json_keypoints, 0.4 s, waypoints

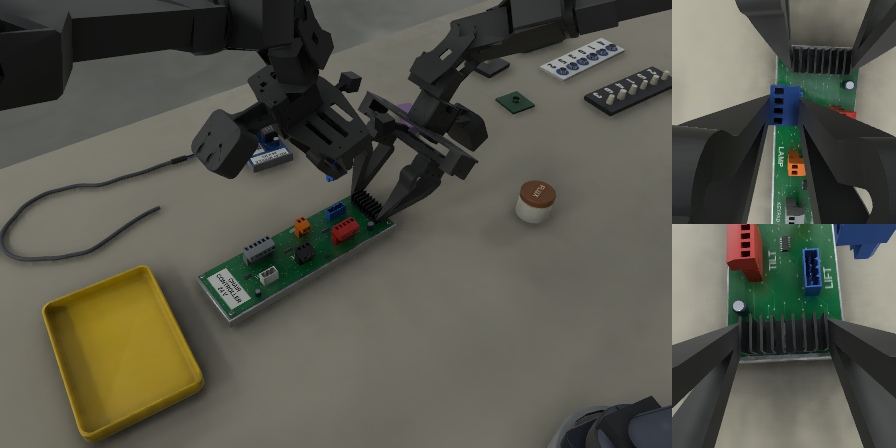R 355 44 25, -18 60 -78, 96 26 -2, 44. L 370 90 78, 8 -28 -96, -97 -25 -1, 14. Camera -86 276 506, 64 -27 -72, -38 -92 1
{"right": {"points": [376.9, -27.4, 118.6, 324.1, 36.0, 25.8, 385.5, 52.8, 24.2]}, "left": {"points": [360.4, 122.9, 192.5, 354.0, 85.7, 77.4, 386.9, 94.0, 77.9]}}

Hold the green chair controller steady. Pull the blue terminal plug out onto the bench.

{"right": {"points": [376.9, -27.6, 118.7, 329.0, 37.1, 25.7, 380.6, 51.2, 24.4]}, "left": {"points": [402.1, 138.8, 161.4, 399.7, 103.6, 46.1, 422.8, 109.6, 46.2]}}
